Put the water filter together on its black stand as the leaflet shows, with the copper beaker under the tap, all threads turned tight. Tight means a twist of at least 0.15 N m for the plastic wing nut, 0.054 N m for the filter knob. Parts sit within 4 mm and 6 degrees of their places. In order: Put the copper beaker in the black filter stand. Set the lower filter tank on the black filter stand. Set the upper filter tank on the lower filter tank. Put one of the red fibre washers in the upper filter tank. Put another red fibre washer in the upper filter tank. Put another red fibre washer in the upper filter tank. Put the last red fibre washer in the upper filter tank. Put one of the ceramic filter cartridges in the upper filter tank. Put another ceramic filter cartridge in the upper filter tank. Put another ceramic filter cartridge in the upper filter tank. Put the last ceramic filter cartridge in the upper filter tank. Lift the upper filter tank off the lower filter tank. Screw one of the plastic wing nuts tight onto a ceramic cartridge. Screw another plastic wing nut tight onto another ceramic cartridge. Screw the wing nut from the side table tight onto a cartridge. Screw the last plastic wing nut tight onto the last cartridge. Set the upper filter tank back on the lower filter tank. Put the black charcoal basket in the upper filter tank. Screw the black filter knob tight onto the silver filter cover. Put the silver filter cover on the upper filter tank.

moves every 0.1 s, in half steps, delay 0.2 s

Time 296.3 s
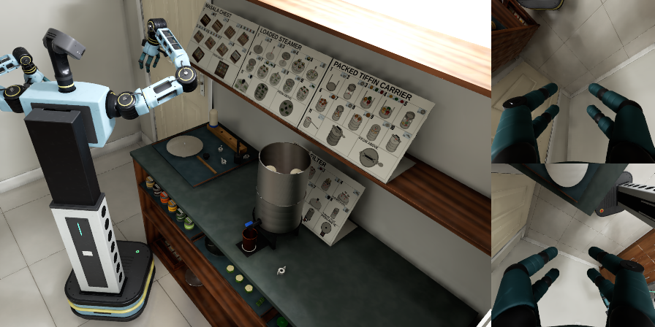C538 R387709703469594511468500405043t519471630i519530631m481529631r481470631e444695642 L250746695501596529400500503043t519529631i519470631m481471630r481529631e199712624

B507507504
hold
hold
hold
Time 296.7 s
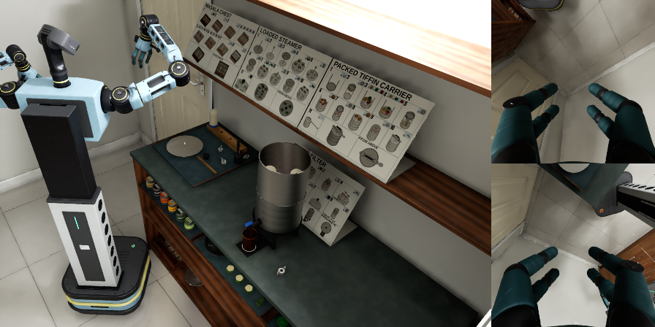C538 R378709712469594510471500404043t519471630i519530631m481529631r481470631e436695652 L241746700500596529400500500043t519529631i519470631m481471630r481529631e192712628

hold
hold
hold
hold
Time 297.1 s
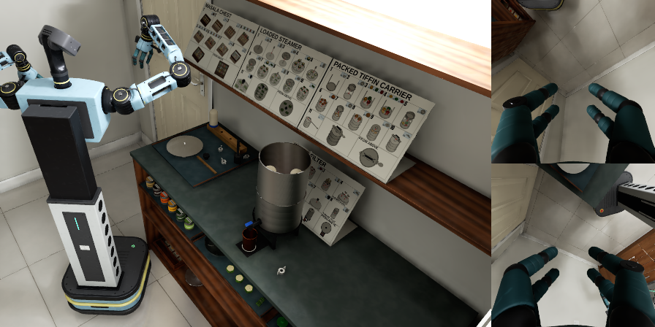C538 R379709710468594510471501404043t519471630i519530631m481529631r481470631e436695652 L242746699500596530400500500043t519529631i519470631m481471630r481529631e192712628

hold
hold
hold
hold
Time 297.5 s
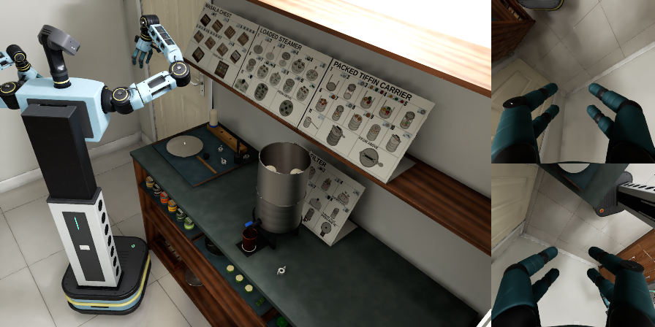C538 R378709711468594510471500404043t519471630i519530631m481529631r481470631e436695652 L242746700500596529400500500043t519529631i519470631m481471630r481529631e192712628

R504512494500506500500
R508528490500514500500
R519556481500526500500
R529582475500538500500
